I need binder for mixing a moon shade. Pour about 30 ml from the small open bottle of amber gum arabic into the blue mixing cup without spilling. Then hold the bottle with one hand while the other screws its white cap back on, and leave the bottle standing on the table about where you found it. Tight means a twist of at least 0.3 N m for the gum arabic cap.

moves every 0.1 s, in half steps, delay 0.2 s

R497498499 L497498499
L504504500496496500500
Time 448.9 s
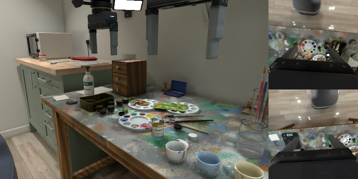C514 R518505335500600500432500574110e477426271 L472509417500600500433500574110e401433390

L513512501489490500493
L525524504480482503500
L534536504472474504488
L543544505465468503500
L546548504462464501495
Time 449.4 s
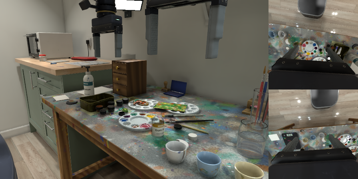C514 R518505335500600500432500574110e477426271 L477514417499599486424508564098e408438395

L546550502460462502500
L544552498460462502494
L544554496460462502500
L542552497461462504495
L539552496461462504500
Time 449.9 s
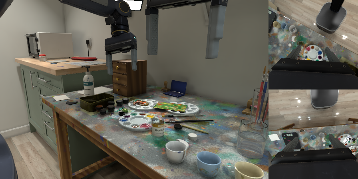C514 R518505335500600500432500574110e477426271 L490528418507588452407523528087e421456407

L540556493458462503496
L537556490460462502500
L534554489460462502500
L534556487460462502500
L532558488460462502500
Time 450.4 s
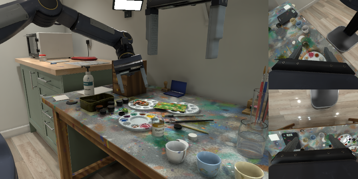C514 R518505335500600500432500574110e477426271 L501543416526565429404522485078e425476417

L529558487462462501500
L525558486463464503500
L521552488467468502500
L517544489473474502500
L511530489481480501500
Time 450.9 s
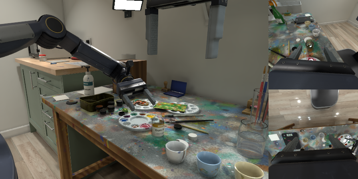C514 R518505335500600500432500574110e477426271 L509559413549539423414507449078e424493423

L505520492487486500500
L502512495492492501500
hold
hold
hold
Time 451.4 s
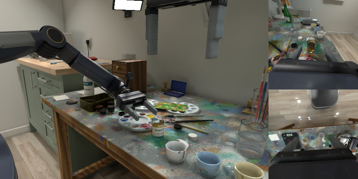C514 R518505335500600500432500574110e477426271 L511564412558531425421500439078e422499425

hold
hold
L499498496
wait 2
L499498498
L507506491
L516514481500500500497
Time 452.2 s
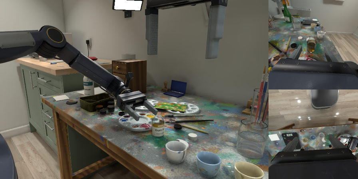C514 R518505335500600500432500574110e477426271 L511564411558531425421500439078e422498425

L527520471
L533520464
L531516463
L526510467500498500489
L518506474
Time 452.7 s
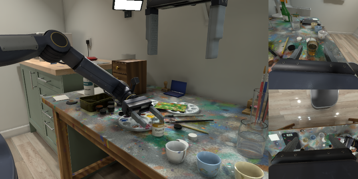C514 R518505335500600500432500574110e477426271 L518569404558531424420500439075e428503422

L511502483
L505500492
hold
hold
L497498499500500500460
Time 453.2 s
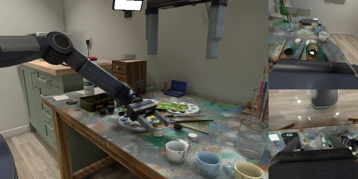C514 R518505335500600500432500574110e477426271 L521570400558531425421499439064e430504420

L497498499500500500460
L499498498500500500460
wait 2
L497498499502500499460
L497500499502500499490
L497500499500500500490
L498500501500500500490
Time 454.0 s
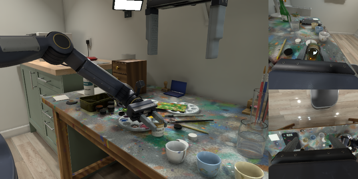C514 R518505335500600500432500574110e477426271 L521570400558531425421500439043e430503420

hold
hold
hold
hold
hold
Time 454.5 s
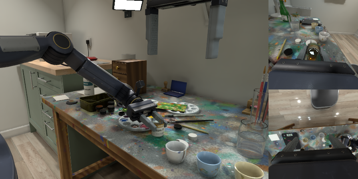C514 R518505335500600500432500574110e477426271 L521570400558531425421500439043e430504420

L499478496
L501456491
L511432479499504498500
L523426464502506499500
L536438448510512498500
L543454437520516497500
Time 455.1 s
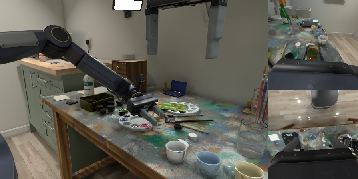C514 R518505335500600500432500574110e477426271 L523561397557531424420500440043e430494419

L543474439528516494500
L537488450531514493500
L533496456533512490500
L528500462533510490500
L525504465533510490500
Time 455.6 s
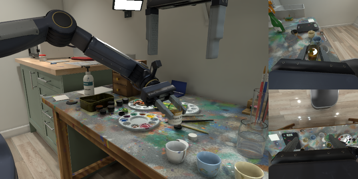C514 R518505335500600500432500574110e477426271 L534553383549546426413516453043e440486408

L523506470533508490500
L524508472534508489500
L524506474534506487500
L522508474534506487500
L521510475532504488500
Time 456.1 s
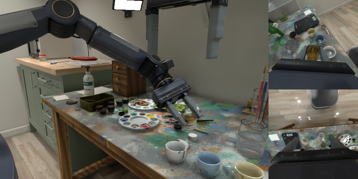C514 R518505335500600500432500574110e477426271 L542555374548563439412537469043e446479398

L521512475534502487500
L522514479534502487500
L519516482534502487500
L518516485531500486500
L514514486529500487500
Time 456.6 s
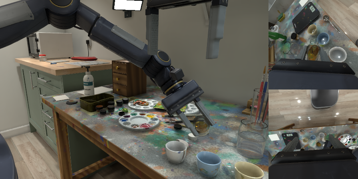C514 R518505335500600500432500574110e477426271 L548558368554573458417554486043e450474388

L509512490526500490500
L504510494521498492500
L503508497514498493500
L500502500509500495500
L498500501
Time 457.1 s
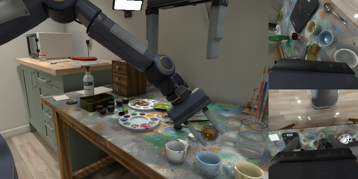C514 R518505335500600500432500574110e477426271 L552563365561575476422563499043e452472380

hold
hold
hold
hold
hold
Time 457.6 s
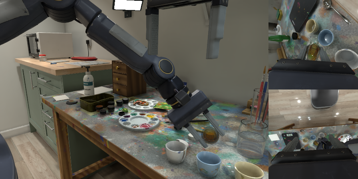C514 R518505335500600500432500574110e477426271 L552563365562575478423564501043e452472380

hold
hold
hold
hold
L500504504511500496500
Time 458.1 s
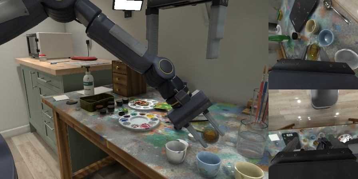C514 R518505335500600500432500574110e477426271 L552563365562575478423564501043e452472380

L503510507522500492500
L502510506526500490500
L500504504524500491500
L497500503522500492500
L498498501518500491500
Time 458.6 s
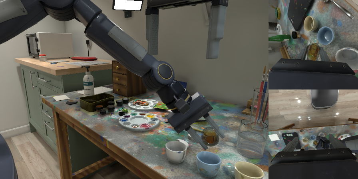C514 R518505335500600500432500574110e477426271 L553565366566574489427567511043e454471373

L498496501514498493500
L498496501513498495500
L498494501513500495500
L498494501513500495500
L496494501511500496500
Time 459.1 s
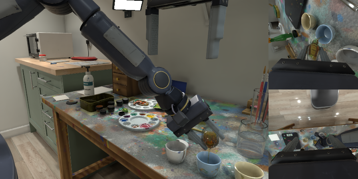C514 R518505335500600500432500574110e477426271 L553565367571571500431569521043e455469365

L497492499511500496500
L498492501511500496500
L498494501511500494500
L496496501509500495500
L496494500507500497500
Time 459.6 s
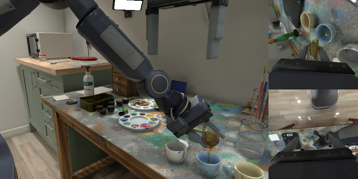C514 R518505335500600500432500574110e477426271 L553564367574567507434569529043e455468359

L497494499506500498500
L497496499504500499500
hold
hold
L498496501
